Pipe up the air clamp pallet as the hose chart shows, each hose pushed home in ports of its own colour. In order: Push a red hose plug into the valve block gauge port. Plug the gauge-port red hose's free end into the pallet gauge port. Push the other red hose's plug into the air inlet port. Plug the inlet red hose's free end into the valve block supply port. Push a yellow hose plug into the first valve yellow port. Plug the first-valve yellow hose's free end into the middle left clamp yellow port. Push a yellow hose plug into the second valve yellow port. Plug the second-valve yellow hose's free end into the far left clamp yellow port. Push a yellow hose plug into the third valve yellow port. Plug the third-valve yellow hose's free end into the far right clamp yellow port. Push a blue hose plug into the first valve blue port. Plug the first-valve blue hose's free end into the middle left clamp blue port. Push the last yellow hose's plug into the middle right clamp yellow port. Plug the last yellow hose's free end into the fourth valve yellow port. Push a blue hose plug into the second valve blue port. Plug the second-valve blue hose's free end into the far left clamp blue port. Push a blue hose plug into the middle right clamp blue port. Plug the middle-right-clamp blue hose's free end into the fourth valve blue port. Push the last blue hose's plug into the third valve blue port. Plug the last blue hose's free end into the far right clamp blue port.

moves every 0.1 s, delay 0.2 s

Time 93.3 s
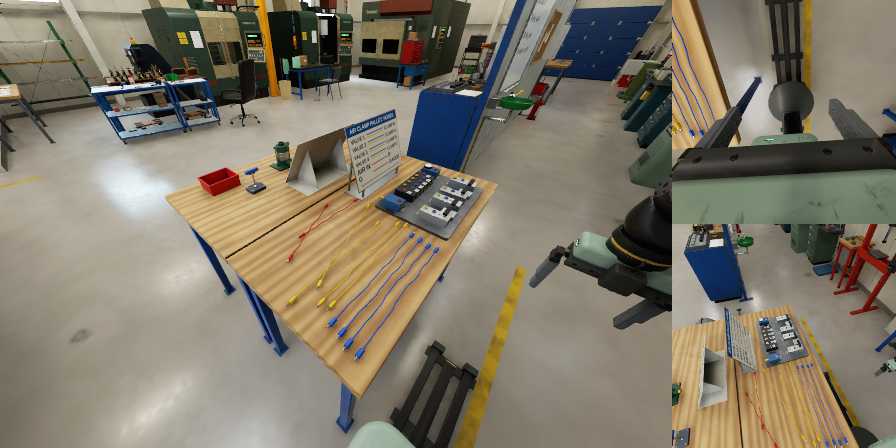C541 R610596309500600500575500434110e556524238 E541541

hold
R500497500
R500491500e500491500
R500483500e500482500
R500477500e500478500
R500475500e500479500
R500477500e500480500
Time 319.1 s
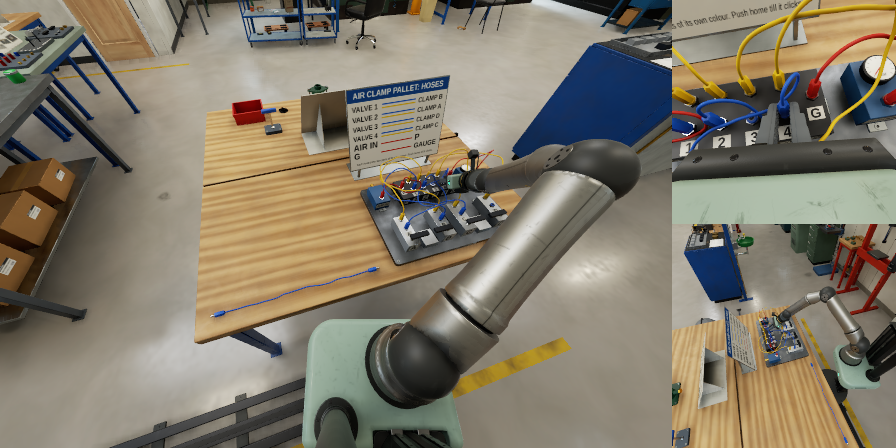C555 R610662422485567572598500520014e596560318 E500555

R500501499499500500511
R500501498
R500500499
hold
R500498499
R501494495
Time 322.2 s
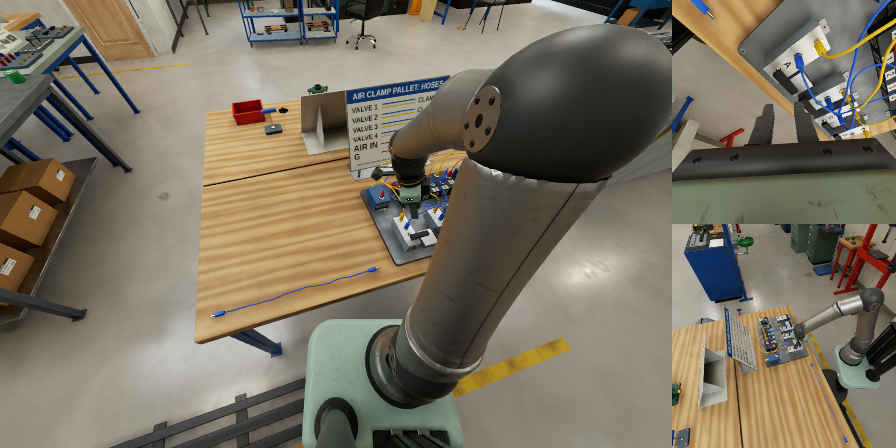C555 R560636356538592491524499597025e539524291 E500555

R476527476498485484500
R476527477499484483500
R476526478501484483500
R476526479502485484500
R477527480502486485500
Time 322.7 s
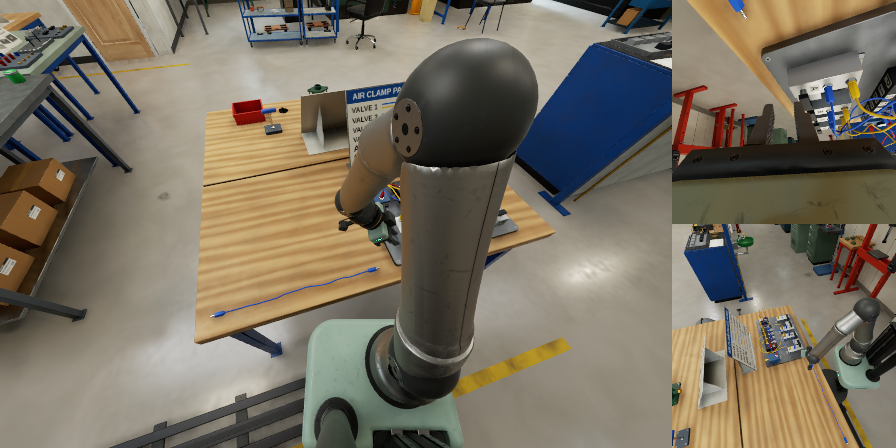C555 R547651343566575504494500600025e527527298 E500555

R480526483502488486500
R484523486503491489500
R488520490502493493500
R493517494501496496500
R497512497500498498500
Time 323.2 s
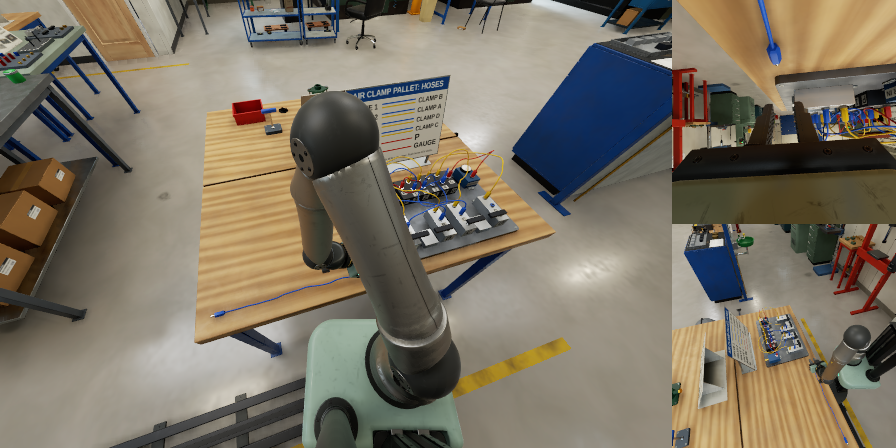C555 R536664333580555524471500596025e502541310 E500555

R499506499
hold
hold
R499505500500501500500
R499511499500502500500
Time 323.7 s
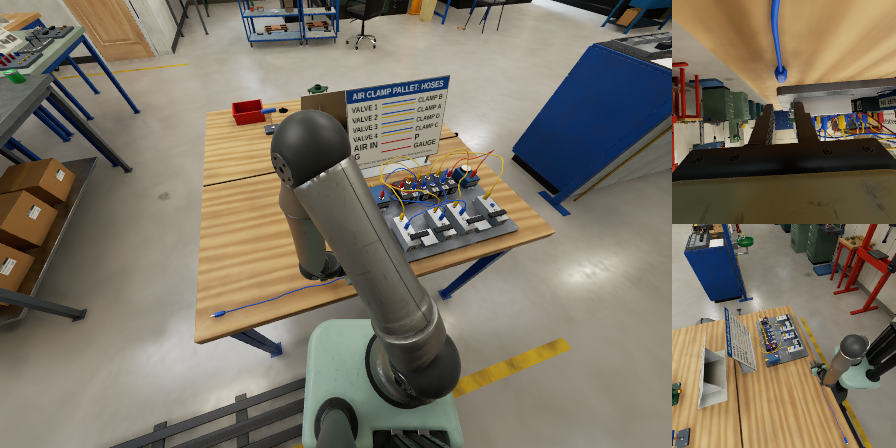C555 R535669332580553527468500595025e494547313 E500555

R498516500500502501500
R499517500
R500515500500501500500
R500512500
R500508500
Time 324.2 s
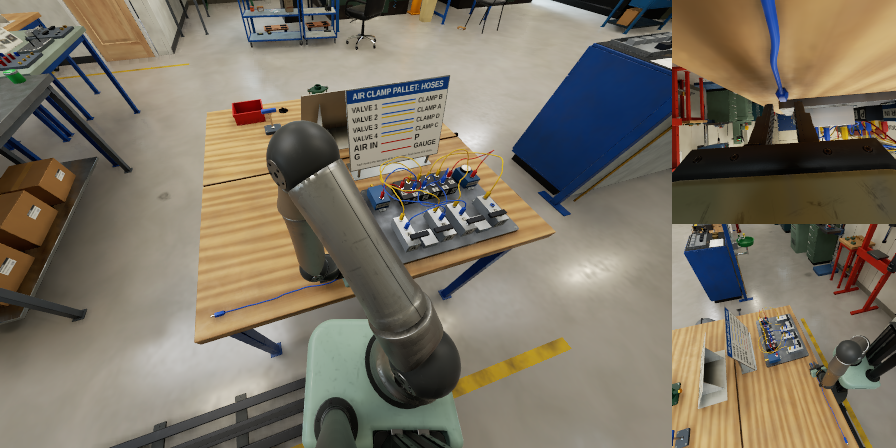C555 R534676332581553525471500596025e491553317 E500555

R500505500
hold
R500501500
R500501500500500500476
hold
hold
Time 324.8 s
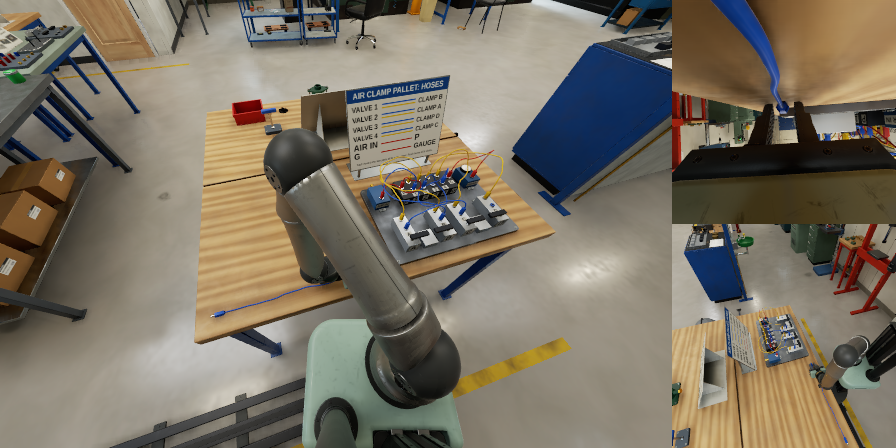C555 R534679332581553525471500596025e489557319 E500555

R500501500500500501500
hold
hold
R501494501500500501500
R503487503500502502500
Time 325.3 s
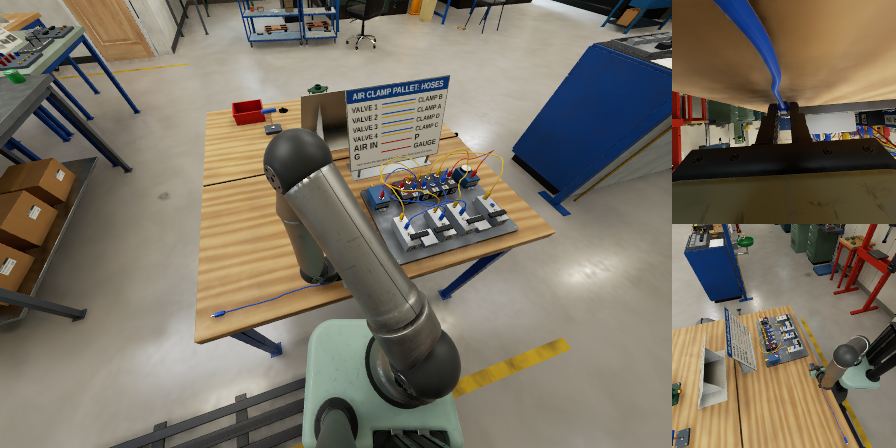C555 R534679332581553525471500596014e489557319 E500555

R507479506499505504500
R510474511498507507500
R515469516498510510500
R519465520498513512500
R522464523498515515500
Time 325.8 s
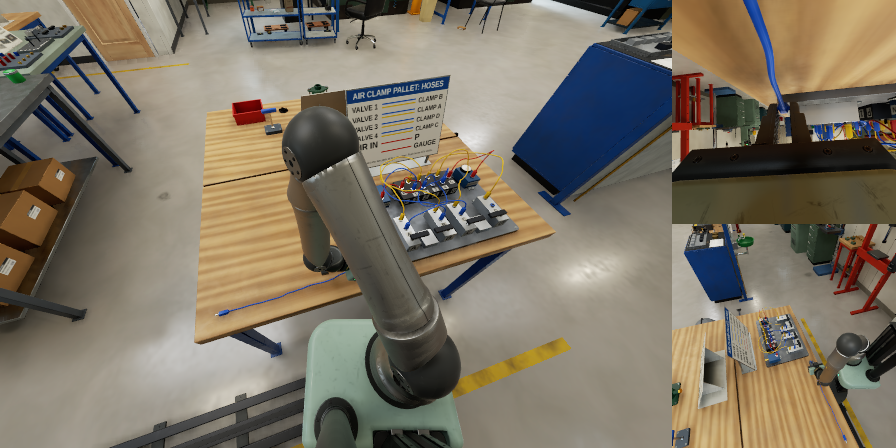C555 R537670335579559518477500597014e500546315 E500555

R523463525499516516500
R523463526500516516500
R522463527501516516500
R522463528502516516500
R522463528503516516500
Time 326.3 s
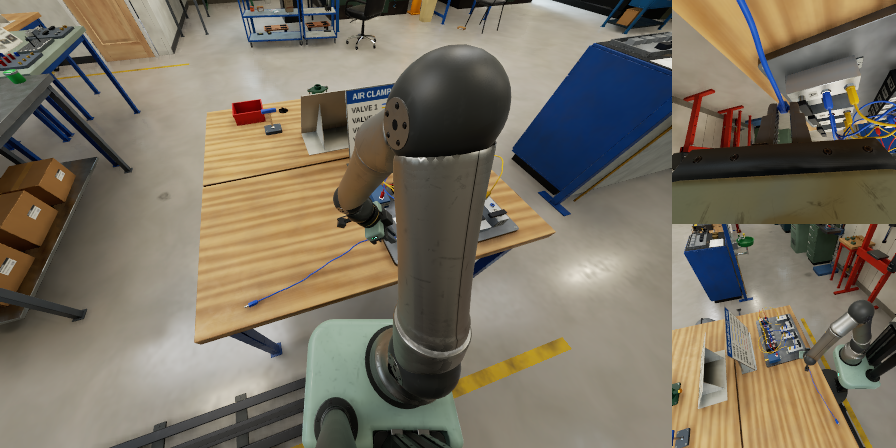C555 R548650347561579497506500600014e528528302 E500555

R523465530504516516500
R524467531505516515500
R525472534506516515500
R527478536507516515500
R530485538509516514500
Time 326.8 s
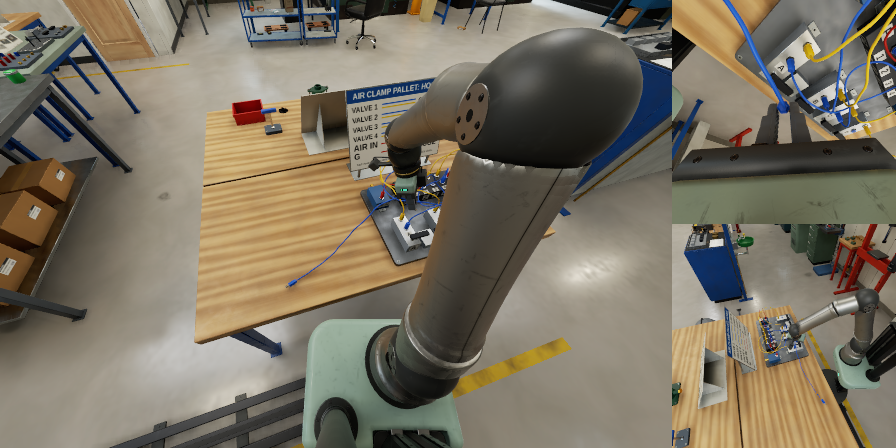C555 R561630364531594488536500593014e540525295 E500555

R531490540510517513500
R532496542510517513500
R533501544511516513500
R533505544512516512500
R531509543512517511500
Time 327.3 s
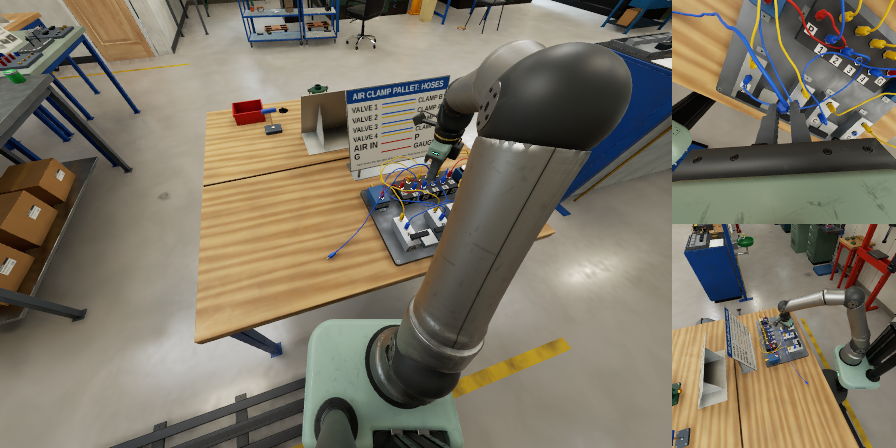C555 R577622385502600498564500577014e551530306 E500555

R529517541513517510500
R527524537514516509500
R522532531515516508500
R517539525515516508500
R511542518513515506500e518514507
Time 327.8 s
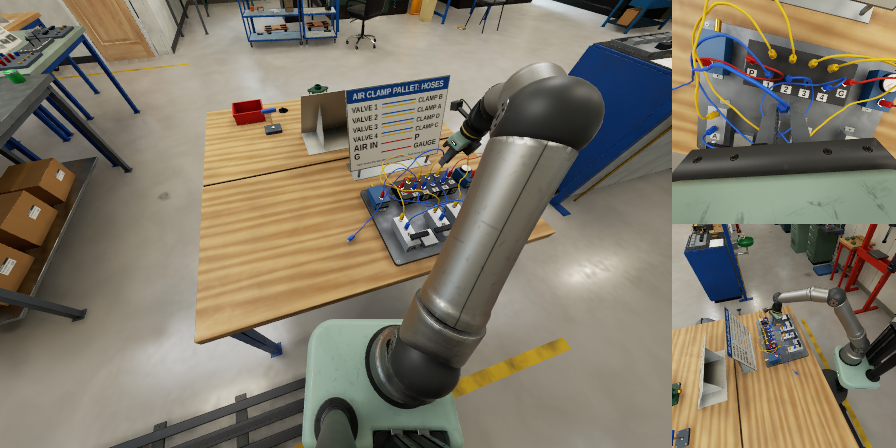C555 R594629408484596523584501554014e565541318 E500555

R507542512511512504500e516513506
R502537507508509503500
R501531502506506502500
R499523500503503501500
R498515500
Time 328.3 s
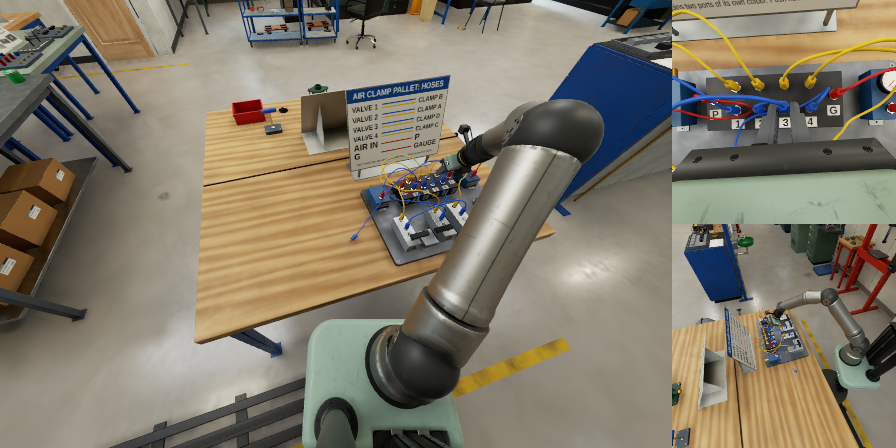C555 R601650418483586548595501532014e576549322 E500555

R498508500
hold
hold
R500502499
R501504498
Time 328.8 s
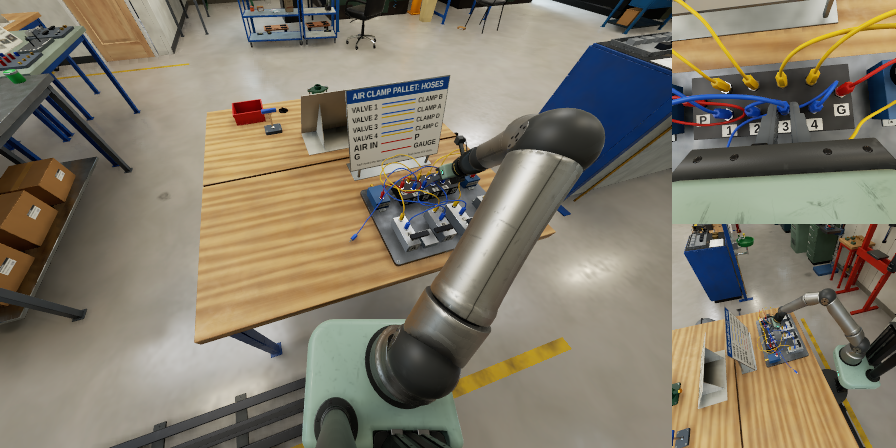C555 R600657418484585551596501529014e579552323 E500555

R504505494
R506504490
R509503486
R510503485
R507502489
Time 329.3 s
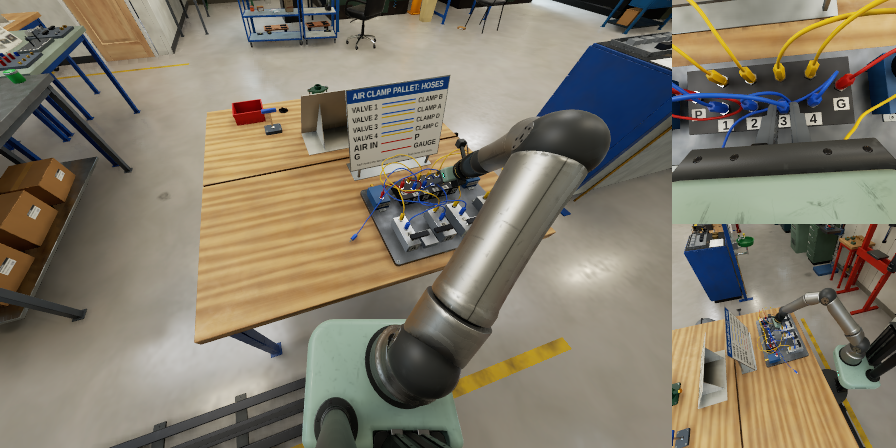C555 R602659415484585551596500529014e581552322 E500555

hold
R497499505
R493497512
R490497515
R491497514
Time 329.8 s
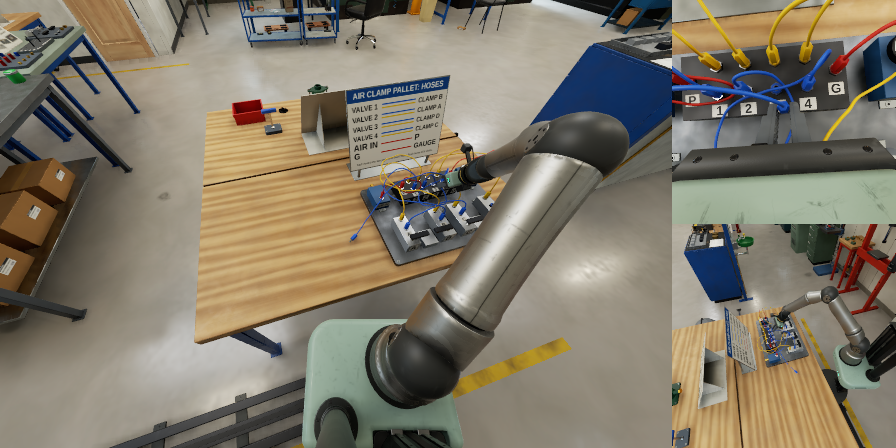C555 R604659412484585551596501529014e583551320 E500555

R494497509
R497497505
hold
R499500501
hold
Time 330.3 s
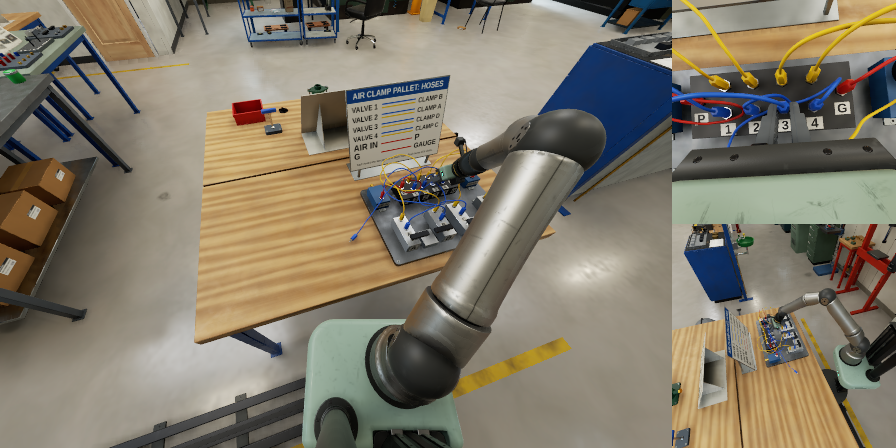C555 R601658418484585550596501529014e580552323 E500555

hold
hold
R500502500
R499505500
R499506500
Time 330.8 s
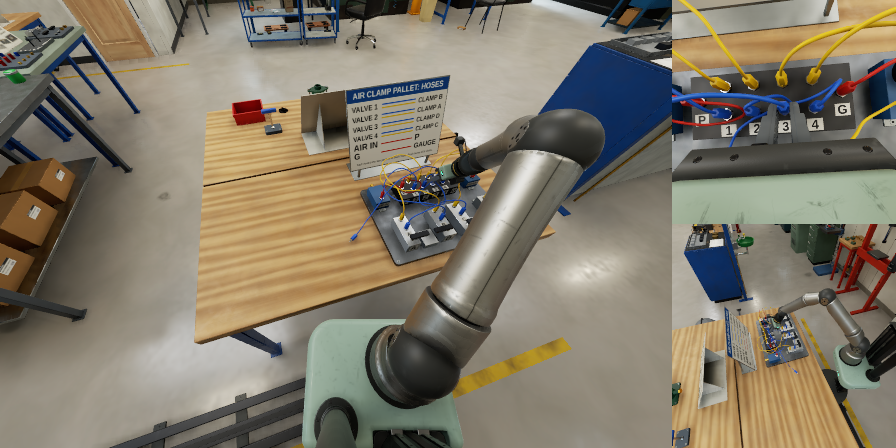C555 R600658418484585551596501529014e580552323 E500555

R500506500
R500505500
R500506500
R500507500
R500509500
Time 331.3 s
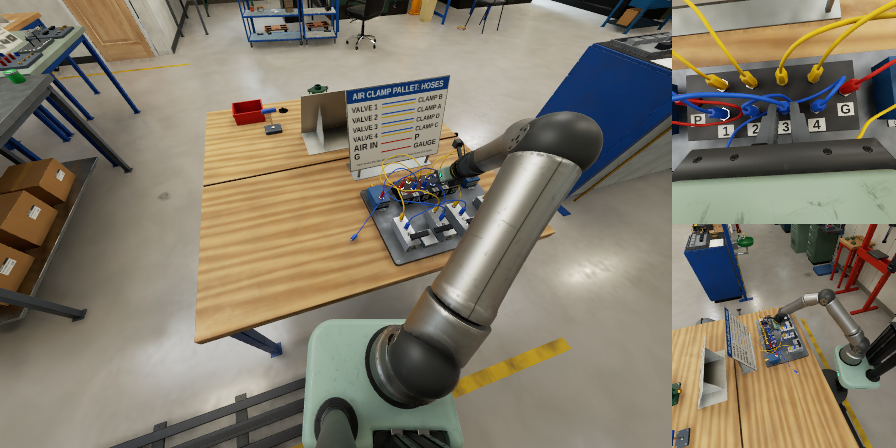C555 R600660418484585551596500529014e581554324 E500555

R500509500
R500510500
R500512500
R500514501
R499516501
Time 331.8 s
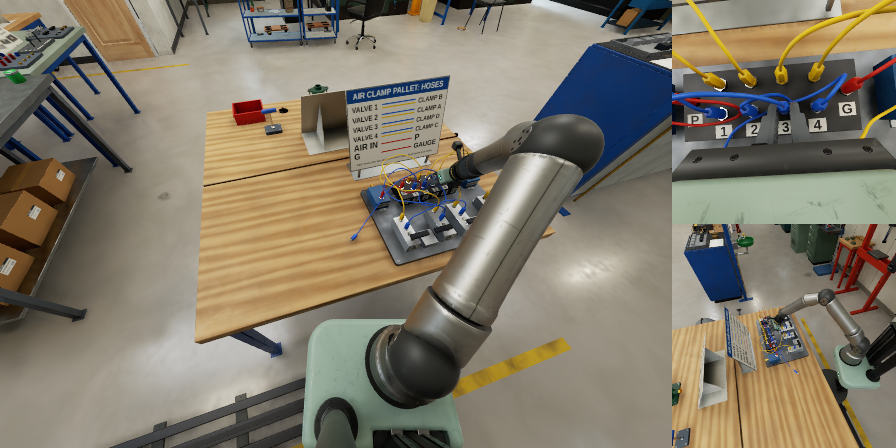C555 R600662418484584552596500529014e582554324 E500555

R499515501
R500501501500500500500
R500501501499500500500
hold
hold
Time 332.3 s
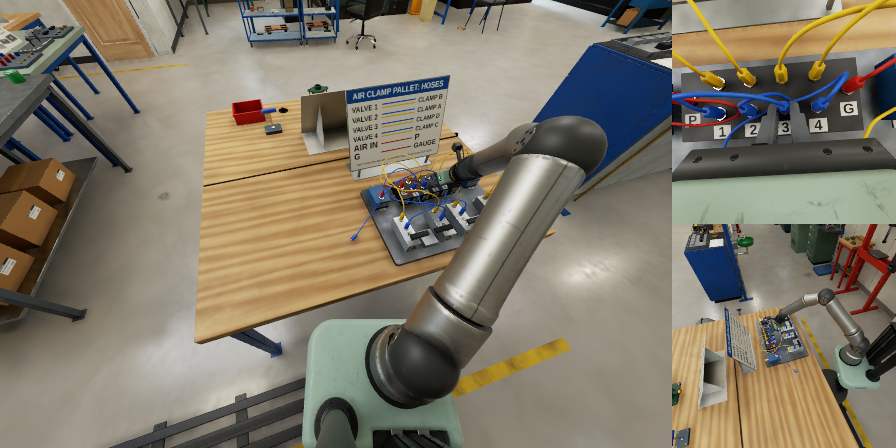C555 R600662418483584552596501530014e583555323 E500555

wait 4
R500500500
hold
hold
hold
R500501500500500500511
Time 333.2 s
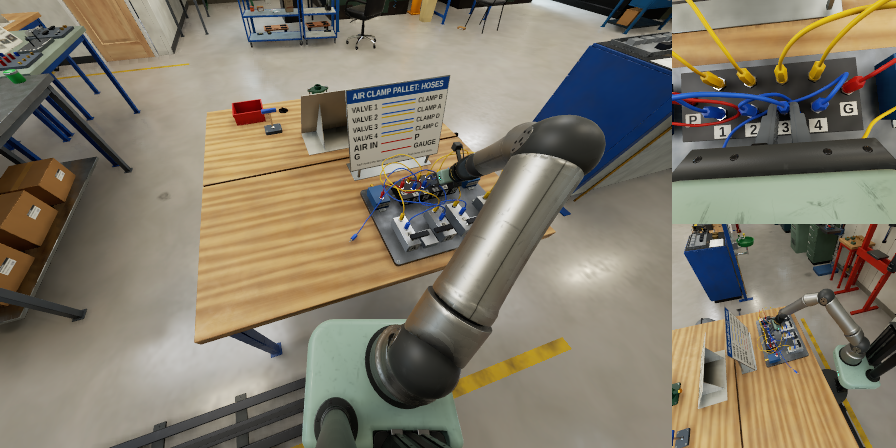C555 R600662418484584552596500529014e582555324 E500555

hold
hold
R501497499499500500500
R501492496
R501485493499501499500
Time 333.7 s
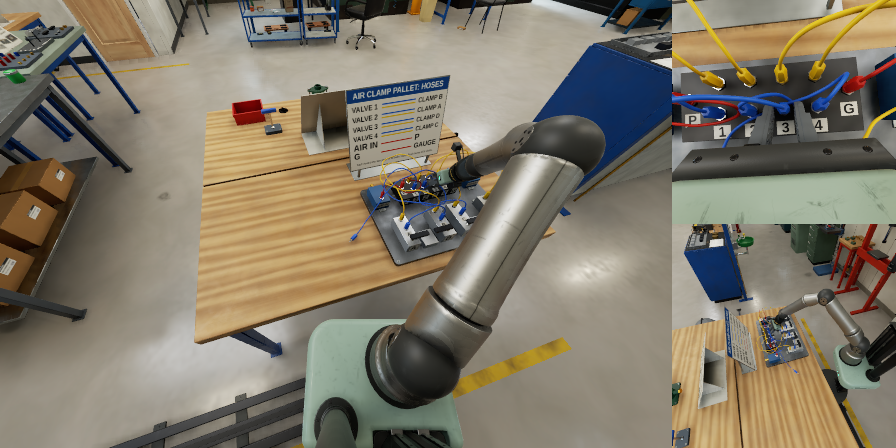C555 R600663418484584551596500529025e583555324 E500555

R502478491498501499500
R500472490496503499500
R499466489493505498500
R493461487490507498500
R487460486487509498500
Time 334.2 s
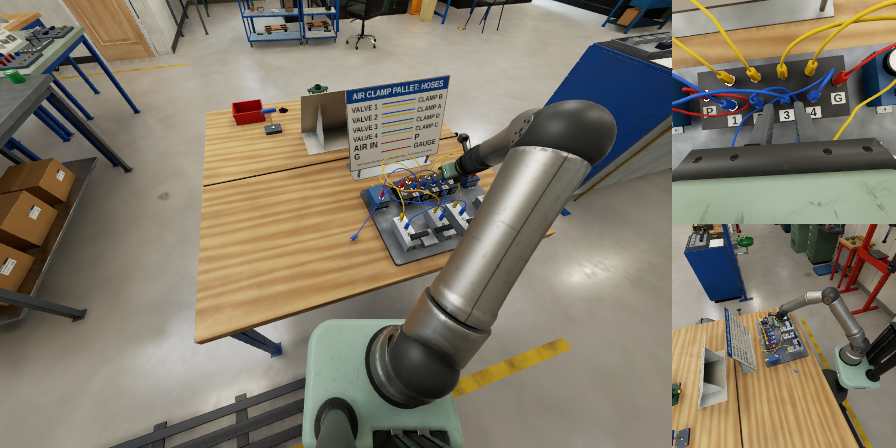C555 R601651413487587548597500526025e577548320 E500555

R479463483484511497500
R470468480482513497500
R462476476481513498500
R457484473481513500500
R454491472481513501500
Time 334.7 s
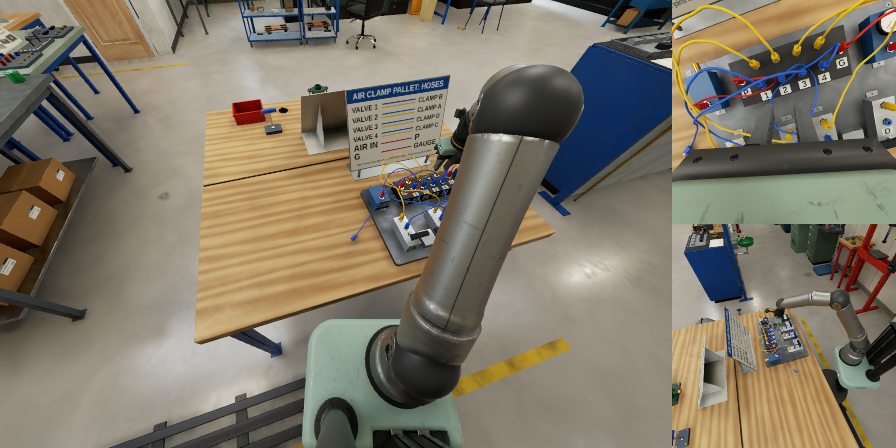C555 R589631404498597524600500506025e555537317 E500555

R451496471481513501500
R450503471481513502500
R450509471481513503500
R452515472482513504500
R454521474482513505500
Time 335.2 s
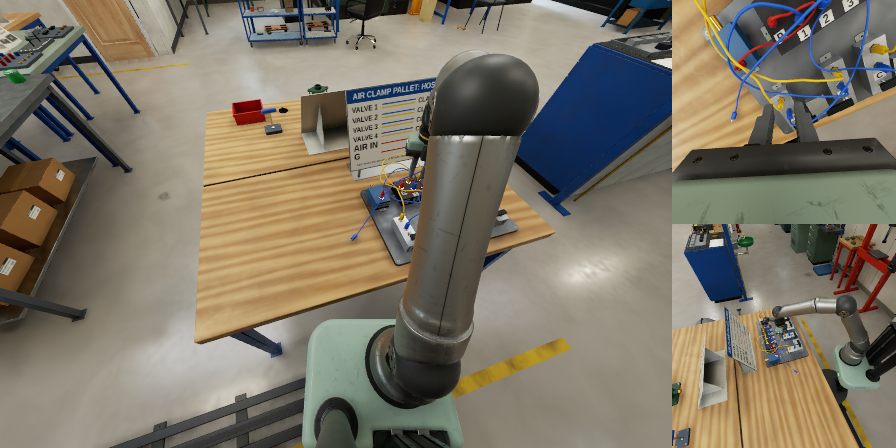C555 R564629388498599490598500481025e541534314 E500555

R456528475482512507500
R458533477483512508500
R460536478483513508500
R461537479483513508500e492523526
R463538481485512509500
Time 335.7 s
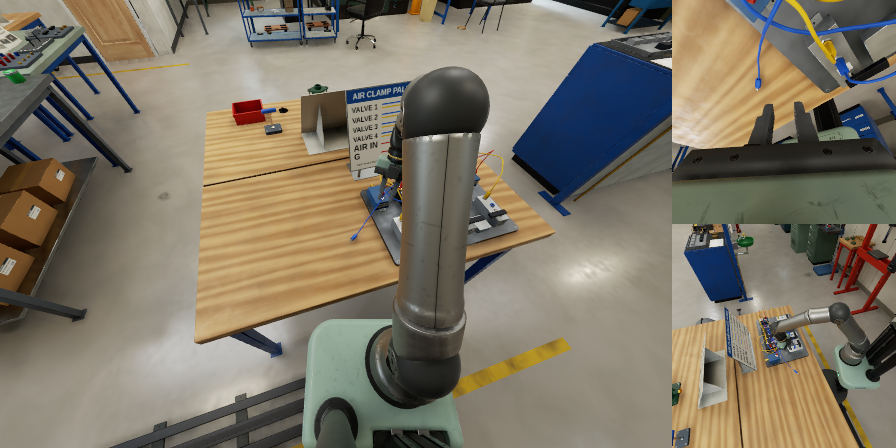C555 R540643374481590461591501458025e535540322 E500555

R466537482487511509500
R472533485489510508500
R477529489491508507500
R485523493495505505500
R492517497497503502500
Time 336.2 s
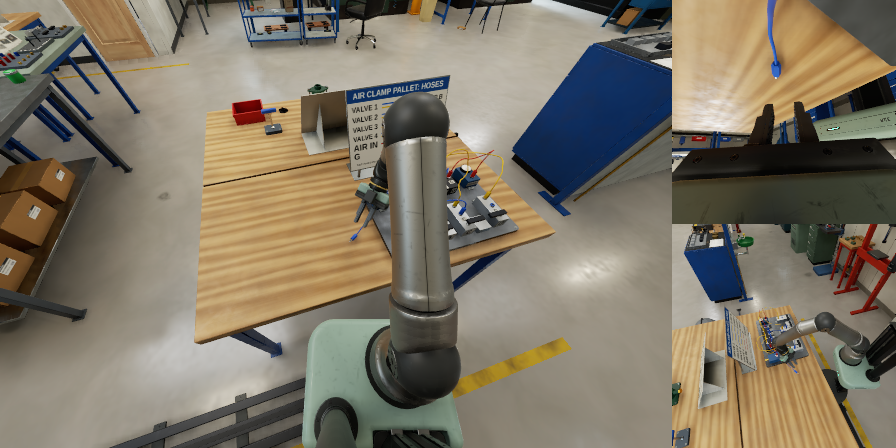C555 R521662364459573446580500440025e532552335 E500555

R496511498499502501500
hold
hold
hold
R500501501
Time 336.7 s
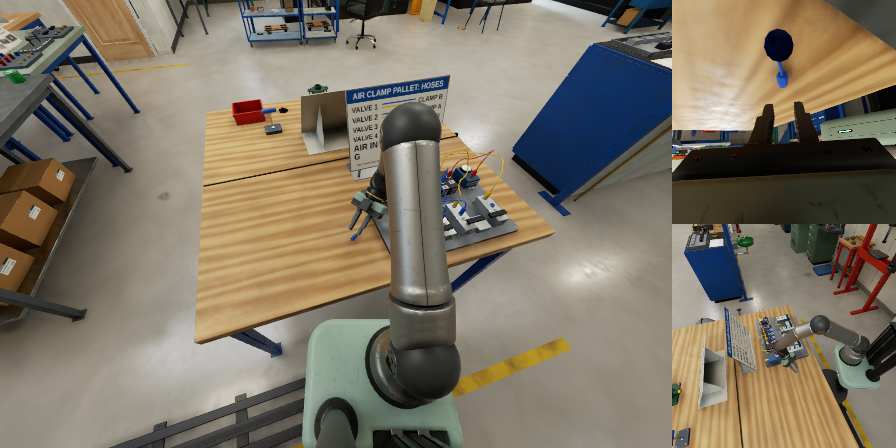C555 R518669363454569445577500436025e533558339 E500555

R500506500500501500500
R500511499499502500500
R500515499499503500500
R500517500
R500515500500501500500
R500512500
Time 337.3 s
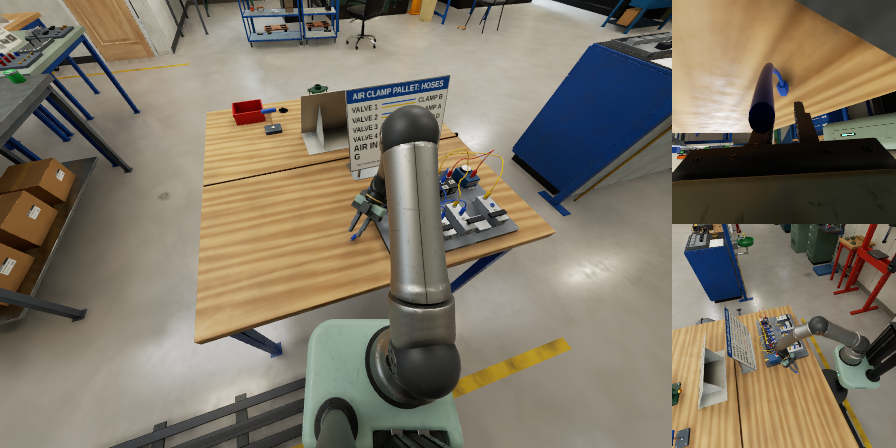C555 R518673363452569445575500434025e533561341 E500555

R500509500
R500505500
R500502500
R500501500500500500476
hold
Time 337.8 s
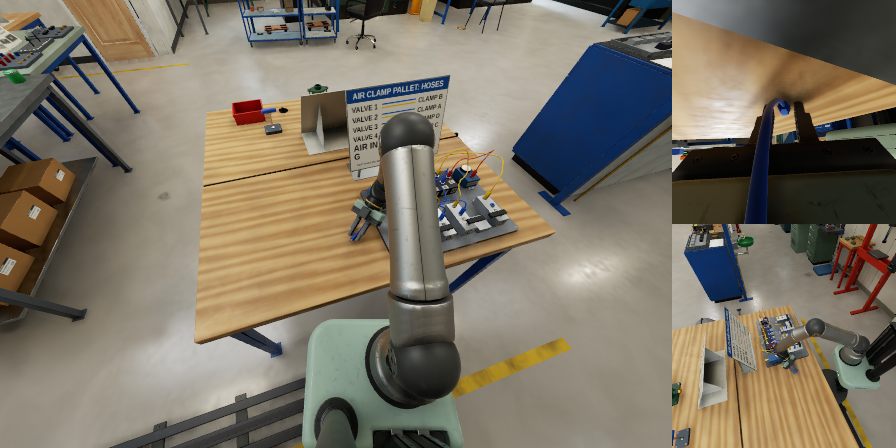C555 R518679363452569446575500434024e534565344 E500555

hold
hold
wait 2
R501494500501500499500
R503486500501499499500
R508476501503497498500
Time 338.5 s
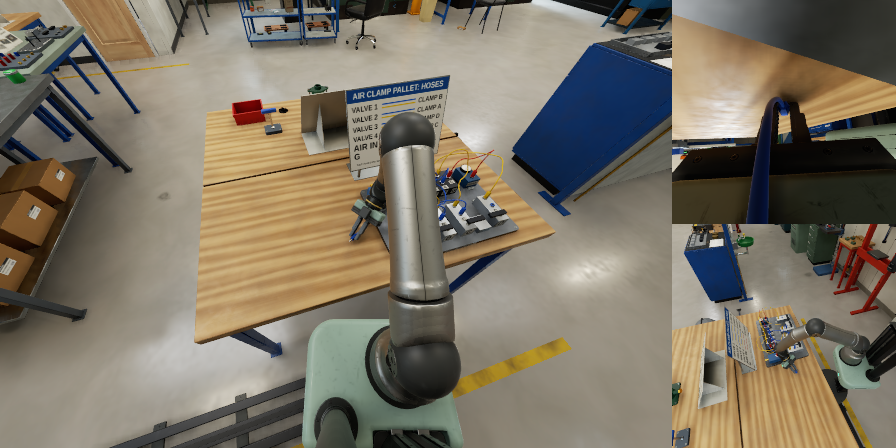C555 R518679363452569446575500434014e534565344 E500555

R513468502504496496500
R519459503507494494500
R524454504509492493500
R527450505510491492500e496466466
R529449506511490492500
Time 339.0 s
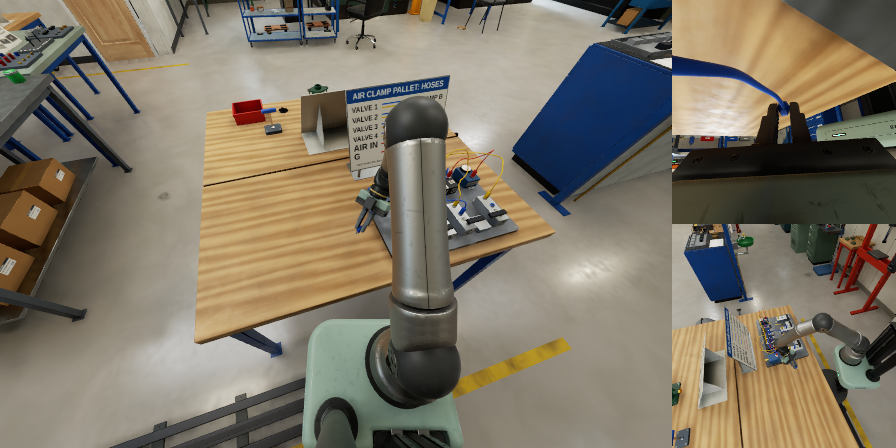C555 R524664364459576449579500438014e534552335 E500555

R533450506512489492500
R536452507512490493500
R540457508512490493500
R544463509513490493500
R549472511513490494500
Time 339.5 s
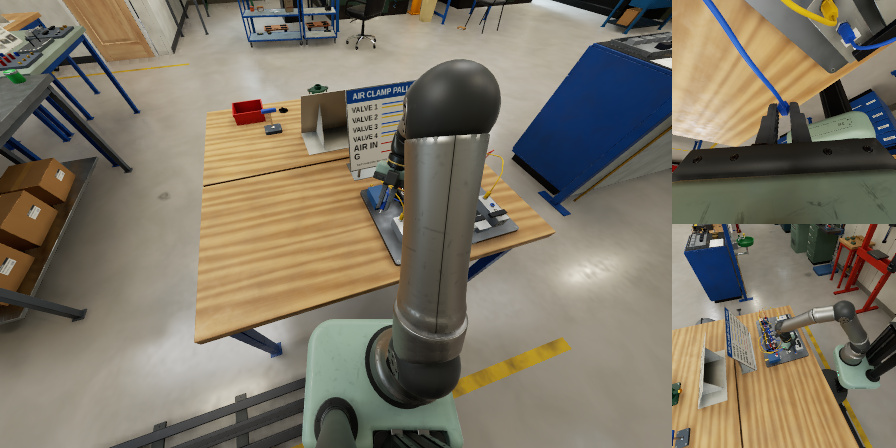C555 R541637367480590462589501454014e534535315 E500555

R553480512513490495500
R557489512514490495500
R560494512515490495500
R561498513515490496500
R561500513514490497500
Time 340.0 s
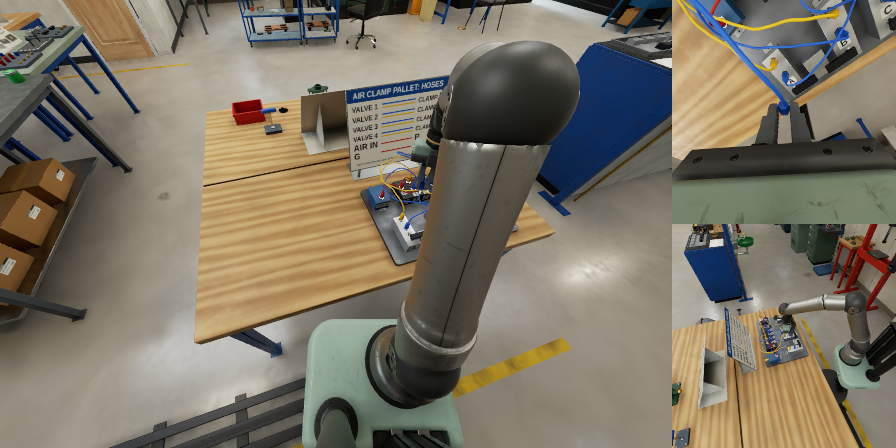C555 R569623373495599484596500472014e541529305 E500555

R561501513514490497500
R560500513515490498500
R560500514515490499500
R560501514515490499500
R559503513516490499500
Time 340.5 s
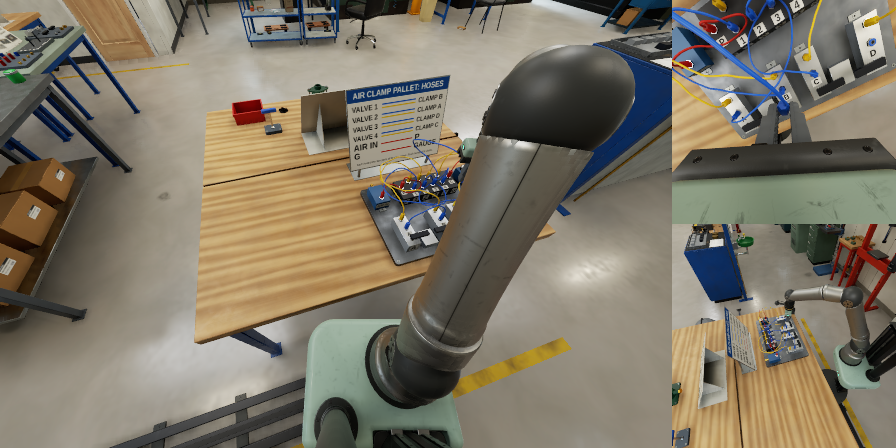C555 R602622380501599510600500491014e553530306 E500555

R557507513516491500500
R553514512516491501500e542520508
R548522512515490502500
R539532510515490502500
R531540509515491503500
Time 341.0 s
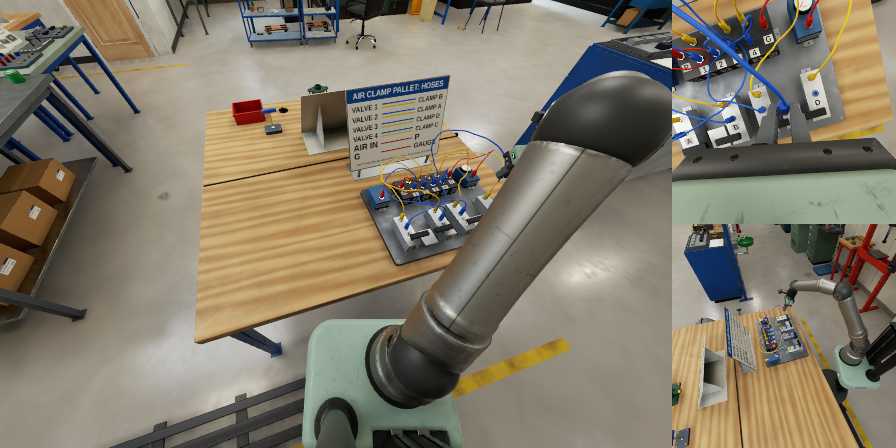C555 R634625387496593538599500510014e573538309 E500555

R520543507513492503500
R512543505511493503500
R505537503508495502500
R501531502505497502500
R499522501
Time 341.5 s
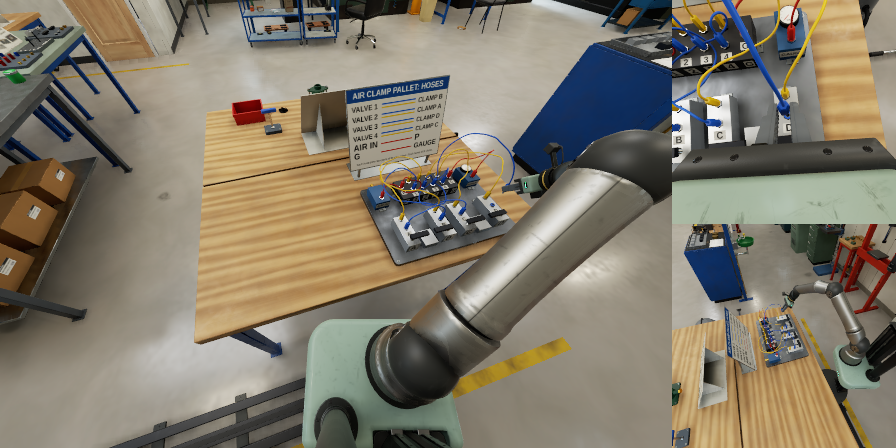C555 R650647391484580558596500528014e599556309 E500555

R499514501
R500507500501500500500
R500502500
hold
hold
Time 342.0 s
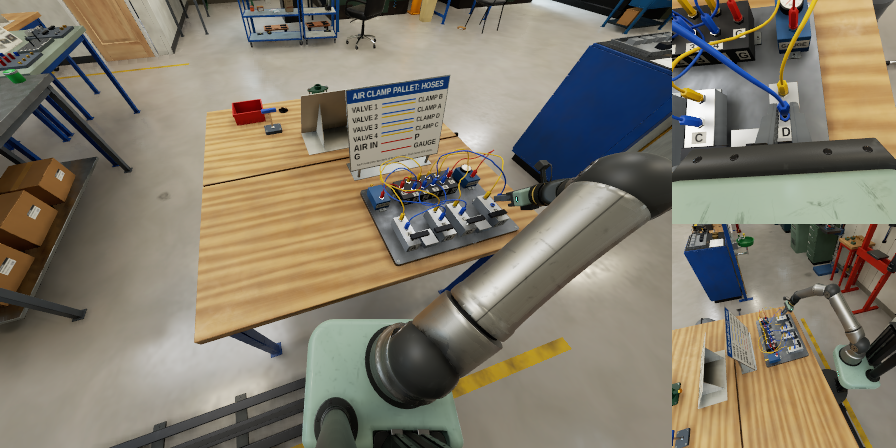C555 R650656392481577560596500530014e602559309 E500555

hold
hold
hold
hold
hold
